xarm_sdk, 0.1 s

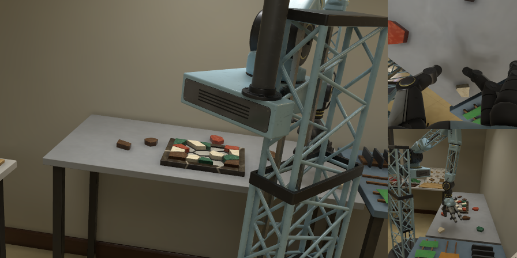R 160 -418 74, 0 -4 -100, 2 -100 4, 48, tips 0 -37 176, 30 125 157, 0 34 178, -30 125 157. Base. Camera -647 968 681, 68 -66 -33, -67 -74 11
arm.set_servo_cartesian([160.2, -418.4, 73.6, 177.5, -0.1, 1.0])
arm.set_gripper_position(269)
arm.move_thumb(0.0, -37.0, 176.0)
arm.move_index(30.3, 124.5, 156.9)
arm.move_middle(0.0, 34.5, 178.4)
arm.move_ring(-30.3, 124.5, 157.1)
base.move(0.0, 0.0, 0.0)

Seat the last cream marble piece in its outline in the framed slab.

arm.set_servo_cartesian([98.9, -447.3, 65.4, 177.5, -0.1, 10.5])
arm.move_thumb(0.0, -36.9, 175.9)
arm.move_index(30.3, 124.2, 156.8)
arm.move_middle(0.0, 34.6, 178.4)
arm.move_ring(-30.3, 125.1, 157.1)
